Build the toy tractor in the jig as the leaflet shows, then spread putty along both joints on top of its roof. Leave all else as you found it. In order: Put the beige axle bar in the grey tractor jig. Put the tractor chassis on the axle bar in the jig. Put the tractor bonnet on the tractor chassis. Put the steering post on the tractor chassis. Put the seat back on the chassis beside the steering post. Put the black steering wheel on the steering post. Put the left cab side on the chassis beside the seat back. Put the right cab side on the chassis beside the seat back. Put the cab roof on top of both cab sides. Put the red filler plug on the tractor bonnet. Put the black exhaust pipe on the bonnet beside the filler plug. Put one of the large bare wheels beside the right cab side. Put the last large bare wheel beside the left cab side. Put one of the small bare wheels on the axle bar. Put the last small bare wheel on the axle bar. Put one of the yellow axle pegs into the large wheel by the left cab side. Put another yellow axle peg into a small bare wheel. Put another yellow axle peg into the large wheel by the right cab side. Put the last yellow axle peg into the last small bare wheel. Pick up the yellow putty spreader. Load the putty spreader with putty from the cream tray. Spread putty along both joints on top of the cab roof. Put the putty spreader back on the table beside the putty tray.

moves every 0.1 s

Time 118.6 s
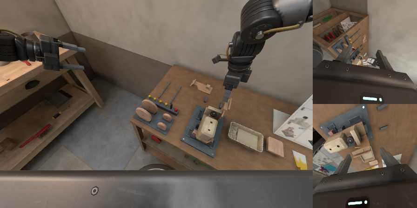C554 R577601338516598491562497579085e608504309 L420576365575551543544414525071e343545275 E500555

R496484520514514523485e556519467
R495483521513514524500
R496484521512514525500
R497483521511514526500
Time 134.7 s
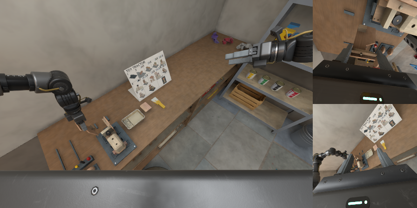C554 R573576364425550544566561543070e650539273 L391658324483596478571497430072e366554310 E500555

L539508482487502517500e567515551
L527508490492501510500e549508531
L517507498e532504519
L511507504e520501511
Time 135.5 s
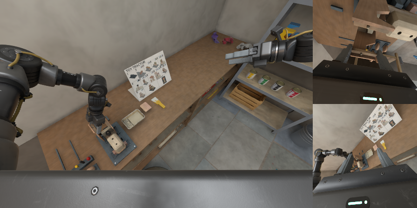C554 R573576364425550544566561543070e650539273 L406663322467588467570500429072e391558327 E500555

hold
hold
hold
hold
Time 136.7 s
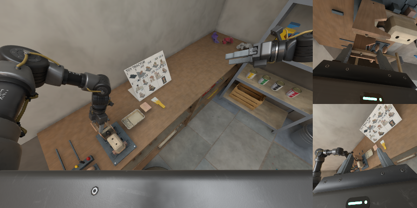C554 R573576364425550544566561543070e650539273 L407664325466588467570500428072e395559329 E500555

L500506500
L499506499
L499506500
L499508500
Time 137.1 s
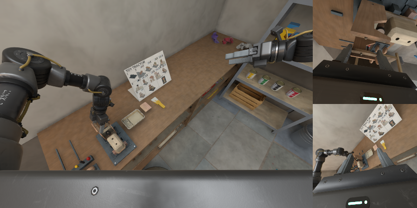C554 R573576364425550544566561543070e649539274 L407666325466588467570500428072e395561329 E500555

L499507500
L499506500
L500506500
L500500500500500500500
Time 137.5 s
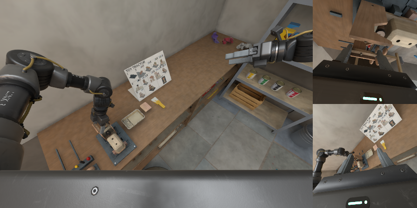C554 R573576364425550544566561543070e649539274 L407668325466588466570500428072e396562329 E500555

hold
hold
L500500500500500500500
hold
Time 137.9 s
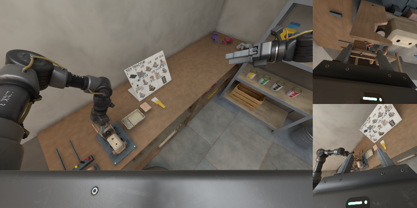C554 R573576364425550544566561543070e650539273 L408668325466588466570499428072e396562329 E500555

hold
L500500500500500500513
hold
hold
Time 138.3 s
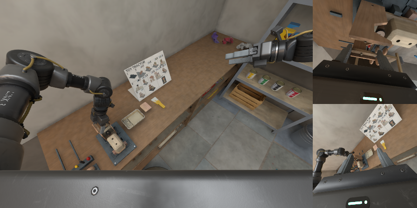C554 R573576364425550544566561543070e649539273 L407668325466588466570500428080e396562329 E500555

hold
L500499500
L500494500
L500487500
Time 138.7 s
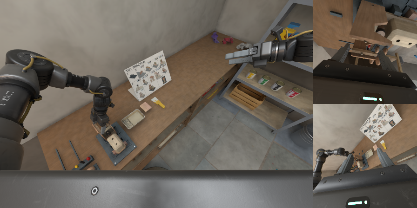C554 R573576364425550544566561543070e650539273 L407667325466588466570500428085e396562329 E500555

L500479500501500500500
L500473501501500499500
L501470505504498496500
L503469511508495491500
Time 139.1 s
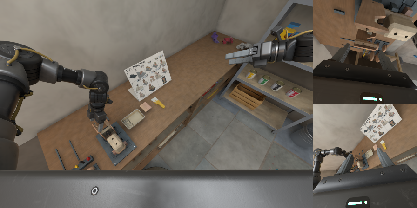C554 R573576364425550544566561543070e649539273 L408658326468589468570500429085e391554327 E500555

L505464517512492486500
L506457522514490481500
L507452525516489479500
L508451525516489478485e450474455
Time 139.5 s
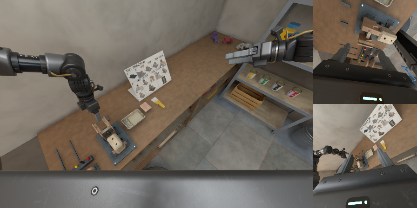C554 R573576364425550544566561543070e650539273 L410641334493598484578495438085e372542315 E500555

L509449525515489477500
L509448526514489476500
L508448526514489476500
L508447527513489476500
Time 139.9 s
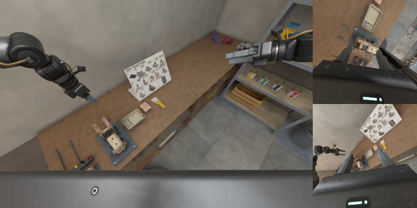C554 R573576364425550544566561543070e649539273 L414620344526596506583481448070e356537297 E500555

L507447526512489475500
L507446526512490475500
L507446525511490475500e481508468
L507446525511491474500e485508472
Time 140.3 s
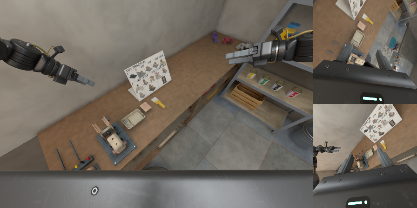C554 R573576364425550544566561543070e650539273 L417598355554580526580461455070e347539283 E500555

L507447524510491474500e488508476
L505451522509492476500
L504462517507494482500
L502475511505497488500
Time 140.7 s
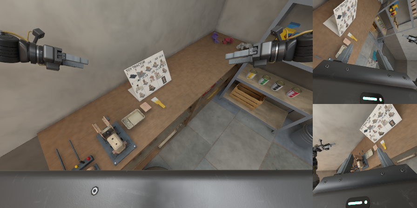C554 R573576364425550544566561543070e650539273 L419580363571557540570443457070e343542275 E500555

L502488506502499493500
hold
hold
hold
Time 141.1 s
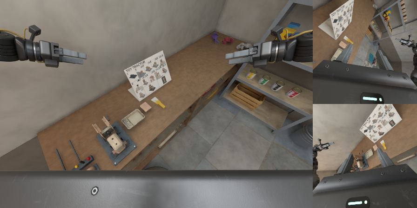C554 R573576364425550544566561543070e650539273 L419576365575550543566439456070e343543275 E500555

hold
hold
hold
L500501499
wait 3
B500500502
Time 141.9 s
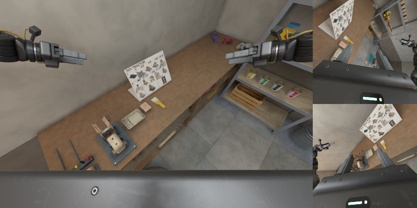C554 R573576364425550544566561543070e650539273 L419576365575550543566439456070e343543275 E500555

B500500510
B500500522
R498500500 L498500499500499500500 B500500535
B500500547
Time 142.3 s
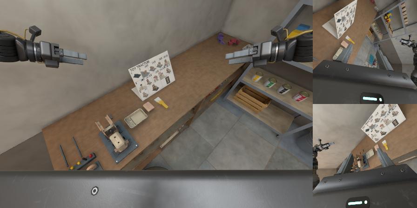C554 R573576364425550544566561543070e648539276 L419576365575550543566439456070e341543272 E500555

B500500558
R497499500 B500500566
L498500499 B500500572
B500500577
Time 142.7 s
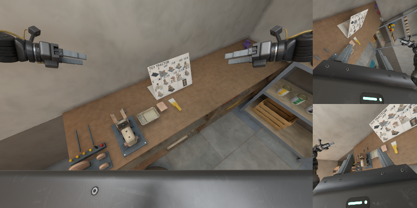C554 R573576364425550544566561543070e650539274 L419576364575550544566439457070e343543274 E500555

R500500500 B500500581
B500500582
B500500580
B500500578
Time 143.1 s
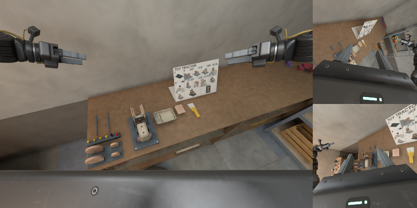C554 R573576365425550544566561543070e649539274 L419576364575550544566439457070e342543274 E500555

B500500572
B500500565
R502500499 B500500555
L502499500 B500500546
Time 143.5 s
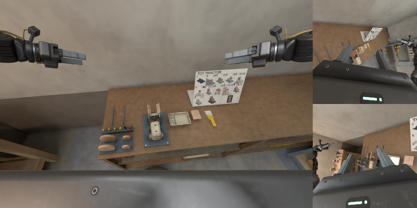C554 R573576365425550544566561543070e650539274 L419576364575550544566439457070e343543274 E500555

B500500534
R502500499 B500500522
L502500501 B500500509
R503500499 L503500501
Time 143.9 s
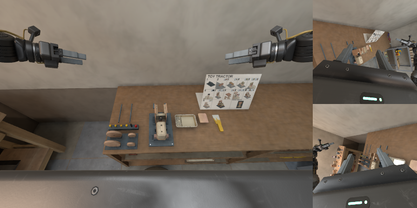C554 R573576364425550544566561543070e650539274 L419576364575550544566439457070e343543274 E500555

hold
hold
hold
hold
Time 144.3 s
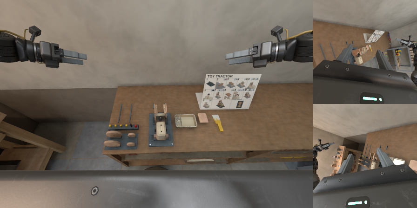C554 R573576364425550544566561543070e649539273 L419576365575550544566439457070e342543274 E500555

R500507500497502500538
R502518500493504499500
R504535500486507499500
R506548500480511498500
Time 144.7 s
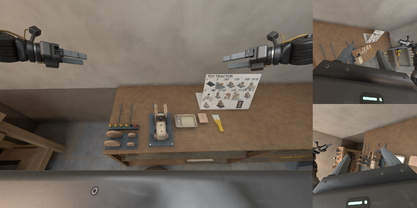C554 R574583364428554543568565534100e649540275 L419576365575550544566439457070e343543275 E500555

R507556500477514498500
R507558500477515497500e492502519
R507559500477516497500
R508561500477518496500
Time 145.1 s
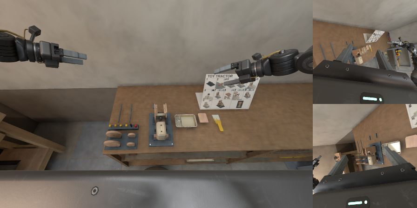C554 R577606364438569536574568498108e646541283 L419576365575550544566439457070e343543274 E500555

R508562499478519495500
R508560499479519495500
R508560499480520494500e484512528
R508559500481521494500e482513529
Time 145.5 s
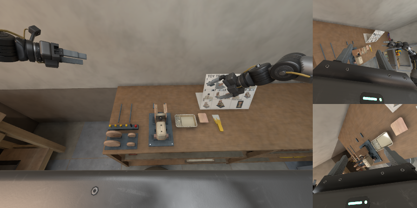C554 R580631364451583528572556459108e640546294 L419576365575550544566439457070e343543274 E500555

R508558500482522493500e480518529
R508559499483522493500e478522529
R508558499485522492500e476525528
R509558499485523492500e473525527
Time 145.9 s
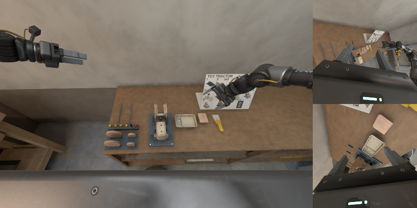C554 R584654364467592519558536427108e631555305 L419576365575550544566439457070e343543274 E500555

R508559499486524491500
R509559499487524490500
R508558500488524489500
R509558499489525489500
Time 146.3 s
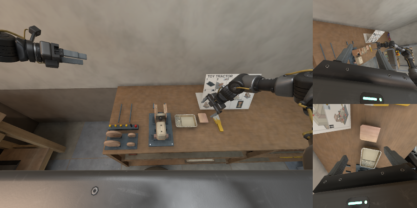C554 R587678364484598509533514407108e618568315 L419576365575550544566439457070e343543274 E500555

R507554500491523489500
R507548499493520490500
R505537500496515492500
R504525499498509495500
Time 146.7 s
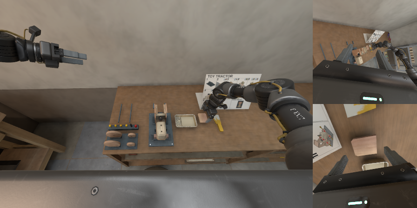C554 R590698363498600501506501400108e603584320 L419576365575550544566439457070e343543274 E500555

R502517500499504498500
R500513500
R500507500
hold
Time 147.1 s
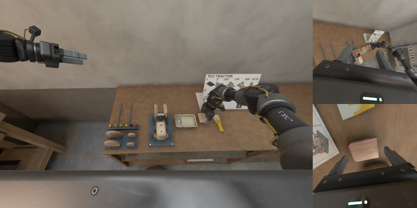C554 R590704363499600499502499400108e598590320 L419576365575550544566439457070e343543274 E500555

hold
hold
R501505501
R502511502501500499500
R501514501
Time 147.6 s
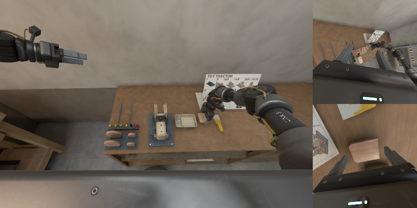C554 R590706364500600500503500400108e596592320 L419576365575550544566439457070e343543274 E500555

R500512500
R500509500
R501506499
R500503500
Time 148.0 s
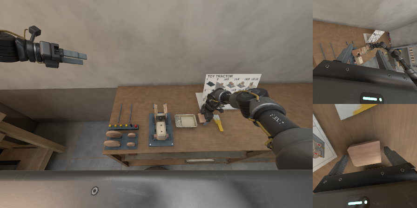C554 R591710364500600500502500400108e593595320 L419576365575550544566439457070e343543274 E500555

hold
hold
hold
R501500500500500500464
hold
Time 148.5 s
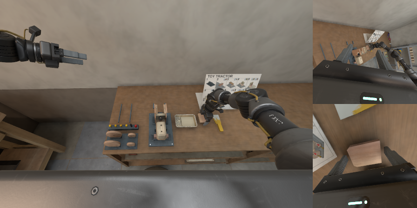C554 R590710364501600500503500400108e593596319 L419576365575550544566439457070e343543274 E500555

hold
hold
hold
hold
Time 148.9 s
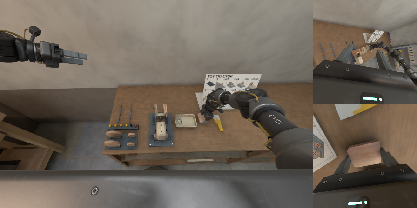C554 R590710364500600500503500400083e593596320 L419576365575550544566439457070e343543274 E500555

R500496500
R500489500
R500482500
R500477500e517476504
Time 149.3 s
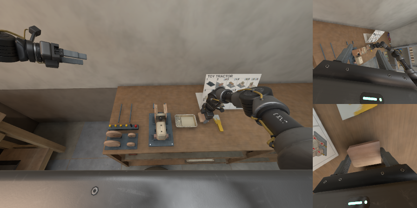C554 R590706364501600501503501400083e596592320 L419576365575550544566439457070e343543274 E500555

R500476499
R500476499
R500483500
R500491500
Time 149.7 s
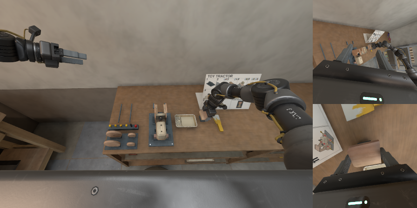C554 R590697364501600501503501400083e602584321 L419576365575550544566439457070e343543274 E500555

hold
hold
hold
B500500503
B500500510
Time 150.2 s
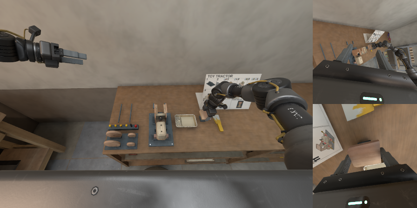C554 R590697364500600500503500400083e602583321 L419576365575550544566439457070e343543274 E500555

B500500522
R499500500 B500500534
R498499501 L497500499 B500500546
R497499501 B500500555
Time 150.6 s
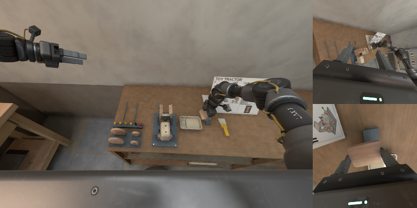C554 R590697364500600500503500400083e601583321 L419576364575550544566439457070e342543274 E500555

B500500564
L499500498 B500500570
B500500575
B500500580
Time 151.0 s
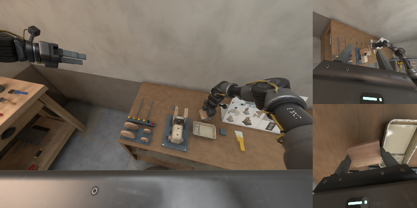C554 R590697364500600500503500400083e602583321 L419576364575550544566439457070e343543274 E500555

R499499500 L500499499 B500500584
B500500584
B500500583
B500500578
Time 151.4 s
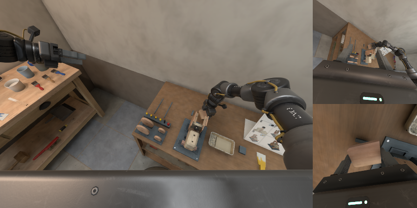C554 R590697364501600500503500400083e602583321 L419576364575550544566439457070e343543274 E500555

R501500499 B500500575
B500500569
L501500500 B500500561
B500500551
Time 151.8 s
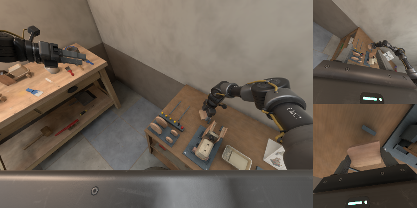C554 R590697364501600500503500400083e602583321 L419576364575550544566439457070e343543274 E500555

R501500500 L501500501 B500500541
R502500499 B500500531
L503499500 B500500520
L503499500
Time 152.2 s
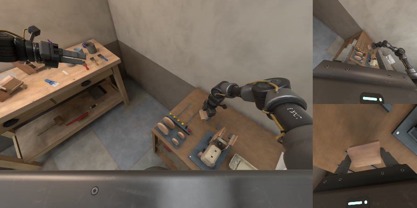C554 R590697364501600500503500400083e602583322 L419576364575550544566439457070e343543273 E500555

R502500500
L502500501
hold
hold
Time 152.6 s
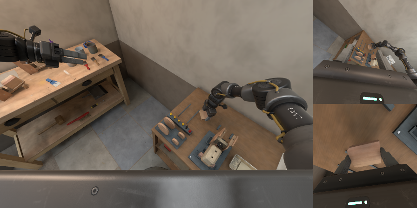C554 R590697364500600500503500400083e602583321 L419576365575550544566439457070e343543274 E500555

hold
R499498499
R497492493499500500500
R494483486
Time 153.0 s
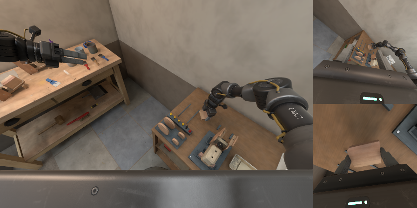C554 R590696363501600500503500400083e603582321 L419576365575550544566439457070e343543274 E500555

R489471475497498500500
R484462466496496500500
R483456461495494500500
R484454458495491500500
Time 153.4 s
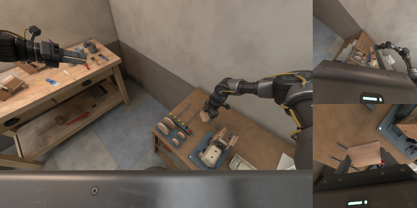C554 R584682351501600496507496400083e613571318 L419576365575550544566439457070e343543274 E500555

R486453457496486501500e521466492
R488455457496481502500e518466492
R492457457497476503500
R495461458498472503500
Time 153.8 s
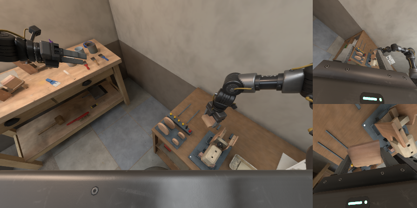C554 R580663334501600493531493405083e622558314 L419576365575550544566439457070e343543274 E500555

R499468464499470502500
R502475470499470502500
R504482476499470502500
R506486479500470502500
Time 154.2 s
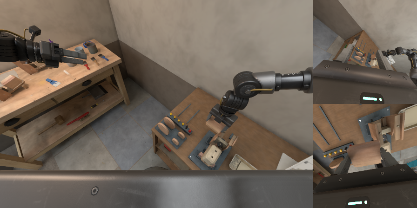C554 R580653322501600493567494426083e628551309 L419576365575550544566439457070e343543275 E500555

R507489482500470502500
R508492484500471502500e509492490
R509495485500472501500
R510496487501471501500
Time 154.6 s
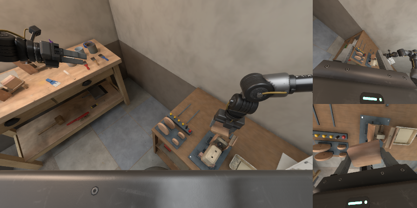C554 R583649315501600494591496459083e632549305 L419576365575550544566439457070e343543274 E500555

R511498488501471501500
R512500489500470501500
R513502491499470500500
R513504493499470500500
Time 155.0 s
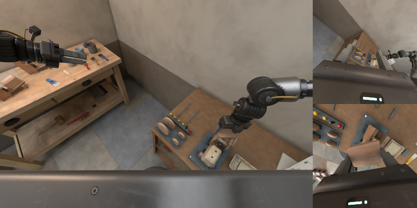C554 R588649311502600495600497500083e636549300 L419576365575550544566439457070e343543275 E500555

R513505494499471500500e506502492
R514506495499471500500
R515507497498471500500e508508490
R515509498497471500500e508511490
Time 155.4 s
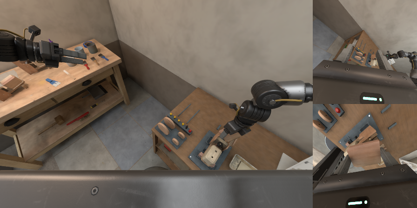C554 R593651309505600494592498540083e639551296 L419576365575550544566439457070e343543274 E500555

R516510499497472499500
R515511500497475499500
R511512500497482499500
R506512500498490500500
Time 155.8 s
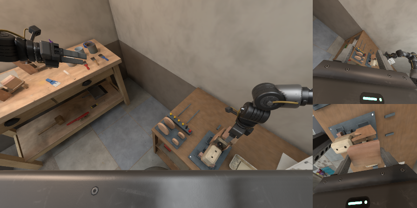C554 R599656308508599492573500568083e640554294 L419576365575550544566439457070e343543274 E500555

R502513500500495500500
R501513500
R500509500
hold
